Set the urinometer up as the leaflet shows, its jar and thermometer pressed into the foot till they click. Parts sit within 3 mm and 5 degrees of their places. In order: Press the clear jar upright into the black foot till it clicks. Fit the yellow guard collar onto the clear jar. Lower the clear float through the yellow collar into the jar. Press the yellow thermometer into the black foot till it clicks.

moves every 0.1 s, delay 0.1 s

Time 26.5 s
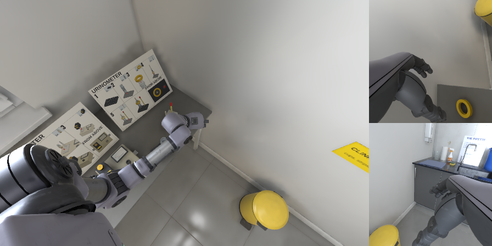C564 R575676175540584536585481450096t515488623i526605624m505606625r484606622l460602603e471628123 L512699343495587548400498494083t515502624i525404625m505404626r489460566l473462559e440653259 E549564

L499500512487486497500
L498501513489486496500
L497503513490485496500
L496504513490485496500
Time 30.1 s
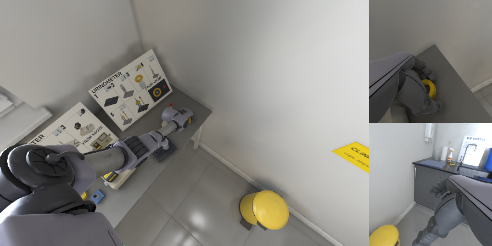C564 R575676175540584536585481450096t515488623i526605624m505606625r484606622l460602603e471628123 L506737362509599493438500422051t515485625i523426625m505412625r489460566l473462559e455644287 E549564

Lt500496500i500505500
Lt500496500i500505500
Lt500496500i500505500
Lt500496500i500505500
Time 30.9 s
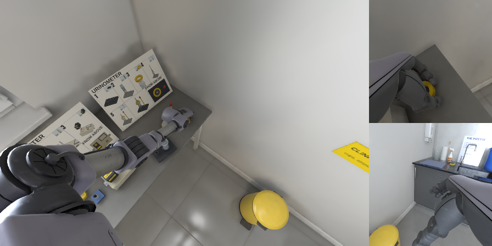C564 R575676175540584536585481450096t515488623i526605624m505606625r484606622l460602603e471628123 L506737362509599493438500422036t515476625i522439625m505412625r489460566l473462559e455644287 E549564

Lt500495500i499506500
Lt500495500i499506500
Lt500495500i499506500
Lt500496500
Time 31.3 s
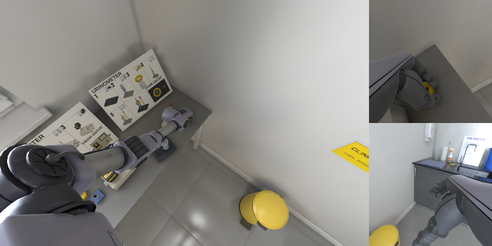C564 R575676175540584536585481450096t515488623i526605624m505606625r484606622l460602603e471628123 L506737362509599493438500422027t515471625i521445626m505412625r489460566l473462559e455644287 E549564

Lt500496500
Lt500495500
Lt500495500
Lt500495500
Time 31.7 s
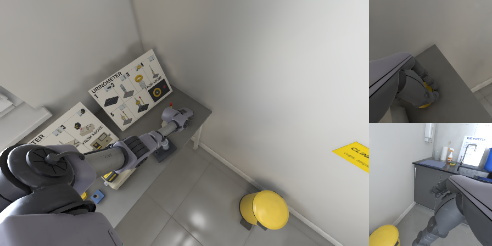C564 R575676175540584536585481450096t515488623i526605624m505606625r484606622l460602603e471628123 L506737362509599493438500422020t515466625i521449626m505412625r489460566l473462559e455644287 E549564

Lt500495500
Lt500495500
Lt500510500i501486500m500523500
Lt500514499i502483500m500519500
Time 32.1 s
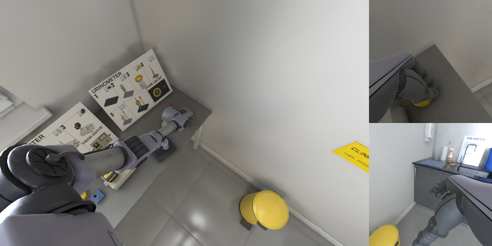C564 R575676175540584536585481450096t515488623i526605624m505606625r484606622l460602603e471628123 L506737362509599493438500422015t515461625i521449626m505412625r489460566l473462559e455644287 E549564

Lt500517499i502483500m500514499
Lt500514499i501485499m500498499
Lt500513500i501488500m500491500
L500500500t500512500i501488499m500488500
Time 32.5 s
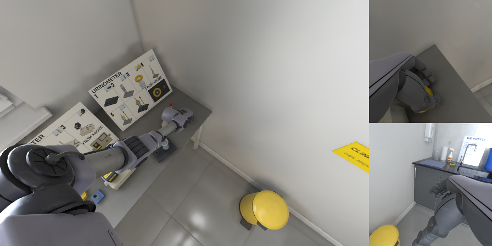C564 R575676175540585536585481450096t515488623i526605624m505606625r484606622l460602603e471628123 L505737362509599493438500422032t515477624i523430626m505430625r489460566l473462559e455644287 E549564

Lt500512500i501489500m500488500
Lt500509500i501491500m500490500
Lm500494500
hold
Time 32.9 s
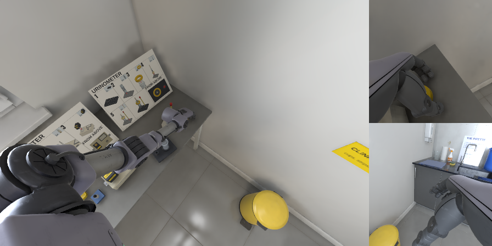C564 R575676175540584536585481450096t515488623i526605624m505606625r484606622l460602603e471628123 L505737362509599493438500422061t515491624i524415625m505415625r489460566l473462559e455644287 E549564

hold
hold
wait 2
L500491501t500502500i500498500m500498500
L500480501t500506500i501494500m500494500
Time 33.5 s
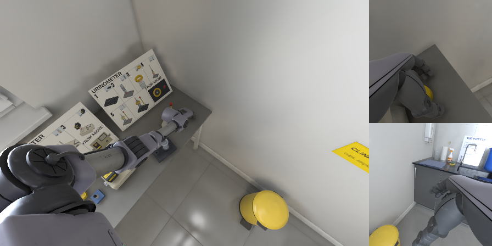C564 R575676175540584536585481450096t515488623i526605624m505606625r484606622l460602603e471628123 L506736362509599493438500422065t515494624i524413626m505413625r489460566l473462559e455644287 E549564

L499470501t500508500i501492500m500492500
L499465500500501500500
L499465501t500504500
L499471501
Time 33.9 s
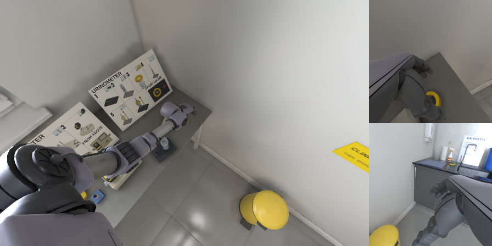C564 R575676175540585536585481450096t515488623i526605624m505606625r484606622l460602603e471628123 L505723363508599494437500422081t515501624i525405626m505405625r489460566l473462559e447647283 E549564

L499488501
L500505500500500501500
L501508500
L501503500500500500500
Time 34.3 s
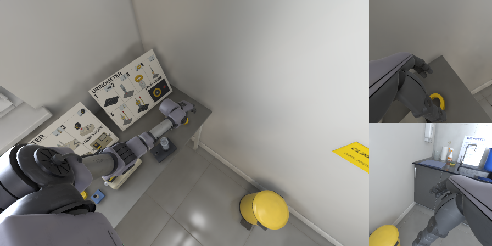C564 R575676175540585536585481450096t515488623i526605624m505606625r484606622l460602603e471628123 L505720363508600494437500422083t515503624i525405626m505405625r489460566l473462559e444647283 E549564

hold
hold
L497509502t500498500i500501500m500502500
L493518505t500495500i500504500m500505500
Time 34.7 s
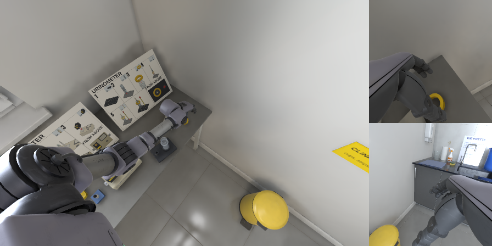C564 R575676175540584536585481450096t515488623i526605624m505606625r484606622l460602603e471628123 L505720363508599494437500422083t515502624i525405626m505405625r489460566l473462559e444647283 E549564

L489521508t500495500m500505500
L488519509500499500500t500495500i500504500m500505500
L490520508t500495500i500504500m500505500
L493522506t500495500i500504500m500505500
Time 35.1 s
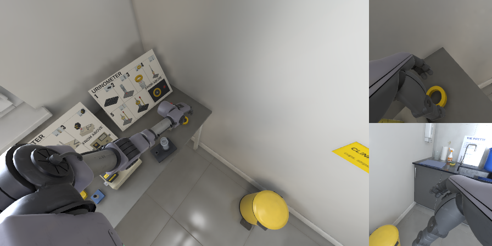C564 R575676175540584536585481450096t515488623i526605624m505606625r484606622l460602603e471628123 L500729366508599493438500422071t515497624i524409626m505411625r489460566l473462559e447645286 E549564

L496520503t500495500i500504500m500505500
L499515501t500496500i500504500m500505500
L500509500500500500500t500496500i500504500m500505500
Lt500496500i500504500m500505500
